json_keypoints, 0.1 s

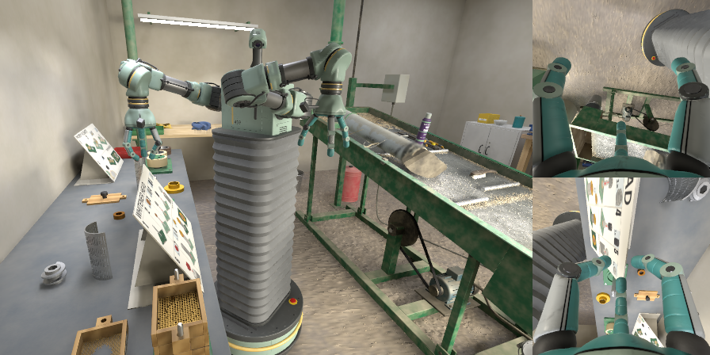R 539 -97 323, 1 0 -100, 43 -90 0, 34, tips 0 -25 147, 22 12 146, -22 12 147. L 285 425 385, 0 0 -100, 0 -100 0, 142, tips 0 82 147, 71 -41 147, -71 -41 147. Base. Camera 1105 714 572, -81 -49 -33, -53 85 3
{"right": {"points": [538.1, -96.7, 442.7, 527.2, -72.2, 322.7, 550.4, -120.9, 322.8], "thumb": [0.0, -25.0, 146.9], "index": [21.5, 12.4, 146.4], "middle": [-21.8, 12.4, 146.5]}, "left": {"points": [284.9, 424.1, 504.9, 285.6, 343.6, 384.5, 285.4, 505.7, 385.2], "thumb": [0.0, 82.0, 146.6], "index": [71.1, -41.0, 146.5], "middle": [-71.0, -41.0, 146.6]}, "base": [0.0, 0.0, 0.000]}

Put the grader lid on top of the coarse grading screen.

{"right": {"points": [546.5, -91.7, 439.0, 534.9, -67.8, 319.0, 558.1, -116.3, 319.1], "thumb": [0.0, -24.9, 146.8], "index": [20.8, 12.4, 146.2], "middle": [-21.5, 12.4, 146.6]}, "left": {"points": [293.9, 429.2, 501.1, 293.8, 348.2, 381.1, 293.8, 510.3, 381.2], "middle": [-71.1, -41.1, 146.5]}, "base": [-20.1, -17.6, -0.035]}
